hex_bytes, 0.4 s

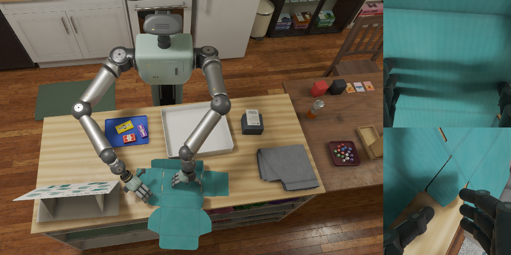R -181 1546 448, 54 73 -42, 58 -68 -44, 33, tips 0 -26 145, 23 24 146, 0 24 147, -23 24 147. L 39 1567 532, -2 100 -8, 100 2 -6, 126, tips 0 77 144, 23 -76 146, 0 -75 147, -23 -74 147. Base. Camera 1584, 4 87 49, 100 -4 0

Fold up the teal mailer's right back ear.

8027D2841800800800BCF8008008008008008008008008008008008007F18067B181480F80B0FF8007F280680081D80D8008008008008008008037FE7FD
